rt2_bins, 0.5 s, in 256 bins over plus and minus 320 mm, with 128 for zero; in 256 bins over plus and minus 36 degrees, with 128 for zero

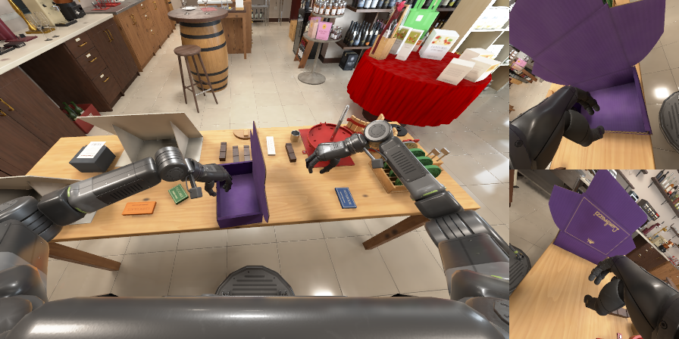R 469 -238 953, 2 17 -99, 10 98 17, 28, tips 15 25 124, 24 68 125, 6 68 125, -10 41 66, -21 39 59. L 393 126 929, -4 2 -100, -58 82 4, 30, tips 15 -24 124, 24 -69 125, 7 -69 125, -10 -40 66, -22 -39 60. Base. Head 0 52. Camera 68 0 1465, 62 0 -79, 0 -100 0

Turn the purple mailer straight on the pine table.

0 128 128 128 128 128 128 179 128 128 128 128 128 128 128 128 128 128 128 128 128 128 128 138 136 127 123 122 59 177 128 128 128 128 128 128 128 128 128 128 128 128 128 128 128 128 128 128 128 128
